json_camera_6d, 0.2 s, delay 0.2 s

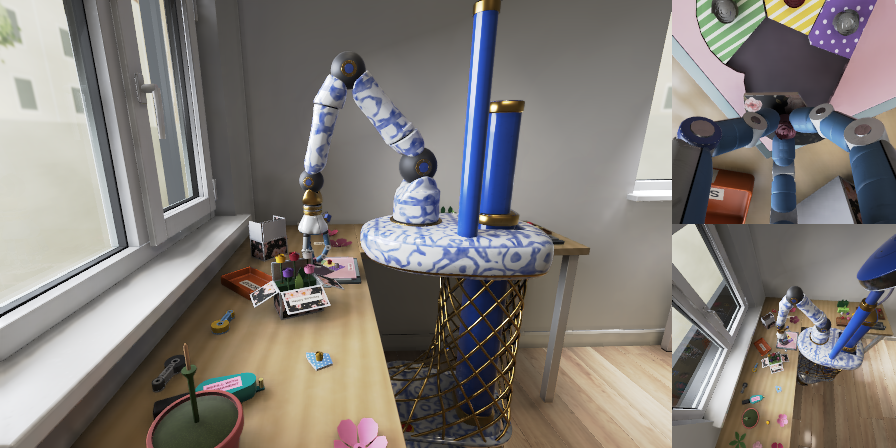R -70 112 1081, 2 97 25, 51 21 -83, 10, tips 0 -12 145, 11 7 145, -12 6 145. Base. Camera 445, -2 -97 -26
{"arm": {"position": [-0.070, 0.112, 1.081], "rotation": [0.860, -0.143, 0.490, 0.510, 0.211, -0.834], "gripper": 0.010, "thumb": [0.000, -0.012, 0.145], "index": [0.011, 0.007, 0.145], "middle": [-0.012, 0.006, 0.145]}, "base": [0.000, 0.000, 0.000]}

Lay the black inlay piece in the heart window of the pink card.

{"arm": {"position": [-0.070, 0.134, 1.088], "rotation": [0.859, -0.142, 0.492, 0.512, 0.214, -0.832], "gripper": 0.000, "thumb": [0.000, -0.002, 0.139], "index": [-0.005, -0.003, 0.135], "middle": [0.006, 0.000, 0.135]}, "base": [0.000, 0.000, 0.000]}
